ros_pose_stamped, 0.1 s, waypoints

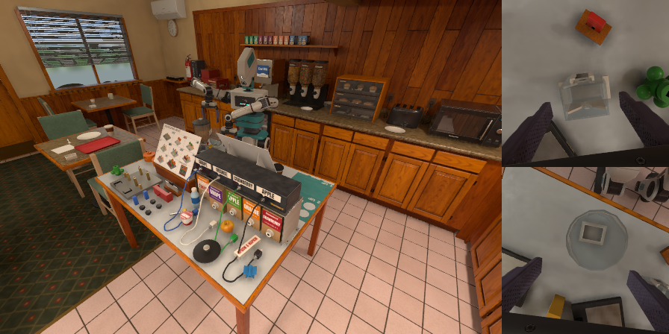R 349 -250 277, 0 0 -100, 0 100 0, 128. L 470 -1 118, 0 0 -100, 7 100 0, 100. Base. Camera 1922 783 900, -79 -32 -52, -38 93 1
right_pose: {position: {x: 0.3494, y: -0.2500, z: 0.2772}, orientation: {x: 0.000, y: 1.000, z: 0.001, w: 0.001}}
right_gripper: {position: 0.1280}
left_pose: {position: {x: 0.4697, y: -0.0013, z: 0.1177}, orientation: {x: -0.035, y: -0.999, z: 0.000, w: 0.001}}
left_gripper: {position: 0.1001}
base: {forward: 0.0000, left: 0.0000, turn_left: 0.000}

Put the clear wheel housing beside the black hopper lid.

right_pose: {position: {x: 0.3501, y: -0.2497, z: 0.2773}, orientation: {x: 0.000, y: 1.000, z: 0.001, w: 0.000}}
left_pose: {position: {x: 0.4692, y: -0.0021, z: 0.0769}, orientation: {x: -0.031, y: -0.999, z: -0.002, w: 0.003}}
base: {forward: 0.0007, left: 0.0001, turn_left: 0.001}
